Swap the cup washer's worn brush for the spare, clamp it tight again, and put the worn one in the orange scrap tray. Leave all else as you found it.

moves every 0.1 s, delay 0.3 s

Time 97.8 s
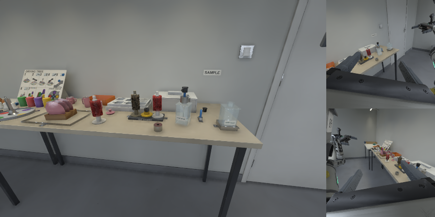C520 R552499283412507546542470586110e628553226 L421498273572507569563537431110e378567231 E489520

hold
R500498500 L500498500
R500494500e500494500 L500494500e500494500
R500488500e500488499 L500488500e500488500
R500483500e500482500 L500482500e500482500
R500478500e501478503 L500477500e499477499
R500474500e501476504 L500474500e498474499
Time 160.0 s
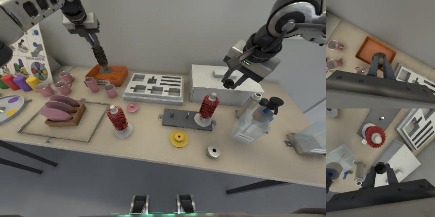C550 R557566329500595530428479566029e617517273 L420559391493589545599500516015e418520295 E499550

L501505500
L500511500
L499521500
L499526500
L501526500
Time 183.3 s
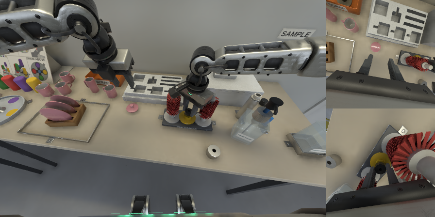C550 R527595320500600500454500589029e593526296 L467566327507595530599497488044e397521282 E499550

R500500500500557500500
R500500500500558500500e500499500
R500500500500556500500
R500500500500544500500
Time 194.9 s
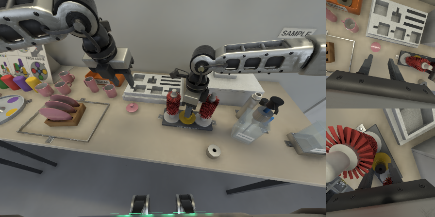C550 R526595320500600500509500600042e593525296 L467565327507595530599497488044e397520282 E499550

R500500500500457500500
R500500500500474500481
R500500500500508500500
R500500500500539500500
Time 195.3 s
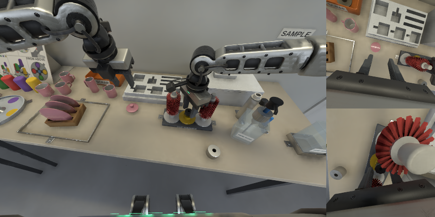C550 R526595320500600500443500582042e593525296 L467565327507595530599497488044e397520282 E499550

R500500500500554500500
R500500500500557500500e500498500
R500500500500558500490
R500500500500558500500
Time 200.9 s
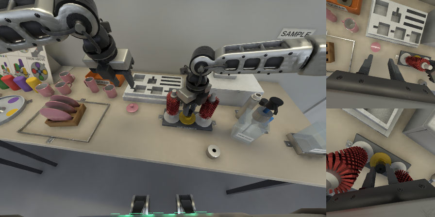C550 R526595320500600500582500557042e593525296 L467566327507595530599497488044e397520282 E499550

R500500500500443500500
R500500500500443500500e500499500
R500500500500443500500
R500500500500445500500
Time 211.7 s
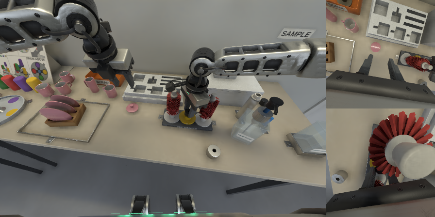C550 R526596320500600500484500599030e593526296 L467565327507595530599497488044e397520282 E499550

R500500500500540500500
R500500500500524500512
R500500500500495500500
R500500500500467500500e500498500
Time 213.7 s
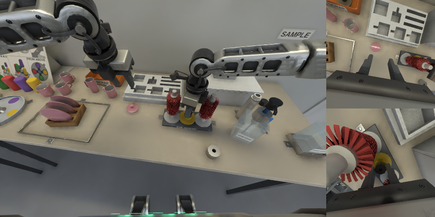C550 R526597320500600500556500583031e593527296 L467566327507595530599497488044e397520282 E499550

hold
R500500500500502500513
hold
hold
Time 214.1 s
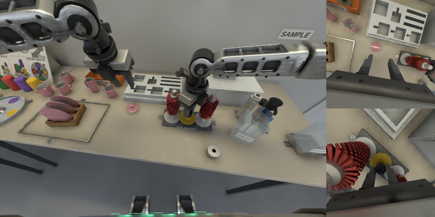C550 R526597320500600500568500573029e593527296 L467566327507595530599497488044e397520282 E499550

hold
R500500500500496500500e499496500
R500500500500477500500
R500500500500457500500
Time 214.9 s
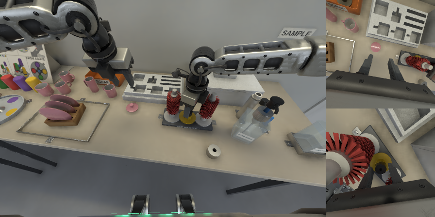C550 R526596320500600500534500594042e593525296 L467565327507595530599497488044e397520282 E499550

R500500500500486500500e500497500
R500500500
hold
R500501500500500500460
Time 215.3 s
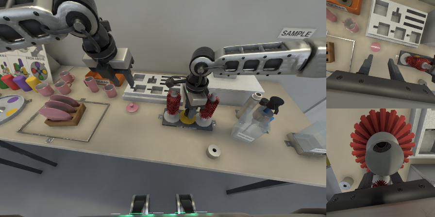C550 R526596320500600500482500598042e593525296 L467565327507595530599497488044e397520282 E499550

R500500500500500500460
R500500500500500500460
hold
hold
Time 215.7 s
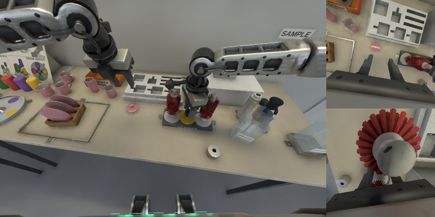C550 R526596320500600500480500598030e593525296 L467565327507595530599497488044e397520282 E499550

hold
R500500500500509500500
R500500500500518500500
R500500500500522501500
R500500500500523501500
R500500500500525500500
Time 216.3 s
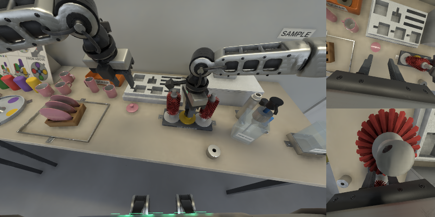C550 R526596320500600500489500599029e593526296 L467565327507595530599497488044e397520282 E499550

R500500500500525500500
R500500500500525500500
R500500500500523500500
R500500500500515500500
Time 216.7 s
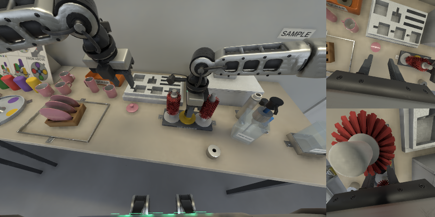C550 R526596320500600500519500598031e593526296 L467565327507595530599497488044e397520282 E499550

hold
hold
R500500500500501500511
hold
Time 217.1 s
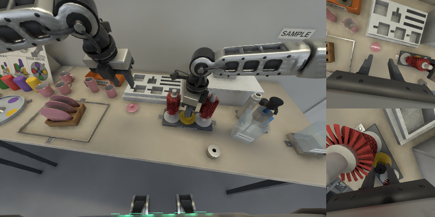C550 R526596320500600500543500590031e593526296 L467565327507595530599497488044e397520282 E499550

hold
hold
hold
R500494500
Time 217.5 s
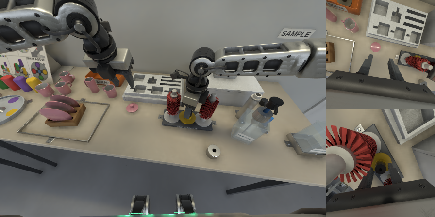C550 R526596320500600500543500590042e593526296 L467565327507595530599497488044e397520282 E499550

R500487500
R500474500501500500500e501485498
R500464499502500501500e505480495
R501455496506500502500e511476490
R503451492510500503500
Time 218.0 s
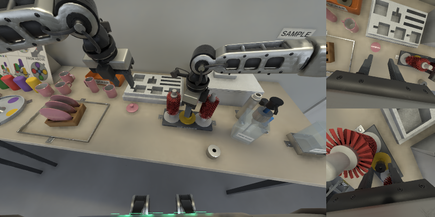C550 R526592320500600500543500590042e593523296 L467565327507595530599497488044e397520282 E499550

R505451484512500504500
R507455477512500504500
R509460474511500504500
R508466476510500503500
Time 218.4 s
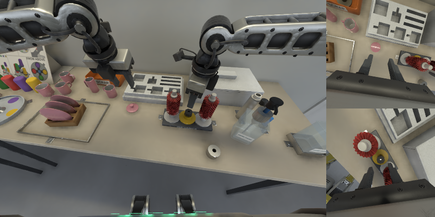C550 R527573318496599511544492590042e600514290 L467566327507595530599497488044e397520282 E499550

R506476483507500502500
R503485490504500501500
R501493495
hold
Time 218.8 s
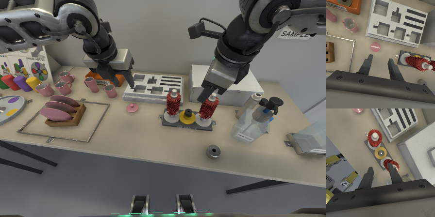C550 R531557308491596527544480587042e607508281 L467566327507595530599497488044e397520282 E499550

R500500500500500500500
hold
hold
hold
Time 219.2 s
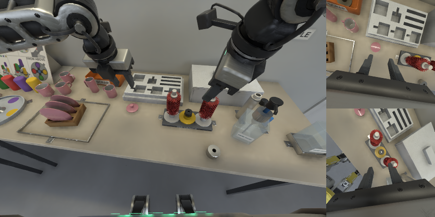C550 R531554306490595529545478587042e608507280 L467566327507595530599497488044e397520282 E499550

hold
hold
hold
hold
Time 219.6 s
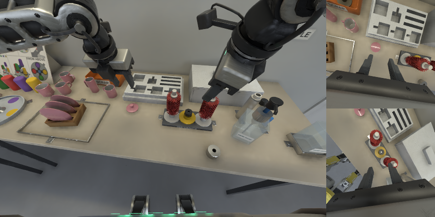C550 R531554306490595529545478587042e608507280 L467566327507595530599497488044e397520282 E499550

hold
hold
hold
hold
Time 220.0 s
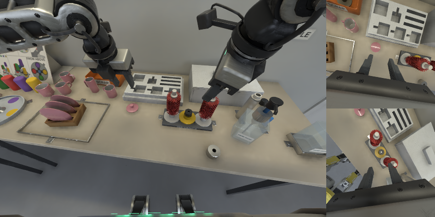C550 R531554306490595529545478587042e608507280 L467566327507595530599497488044e397520282 E499550

done
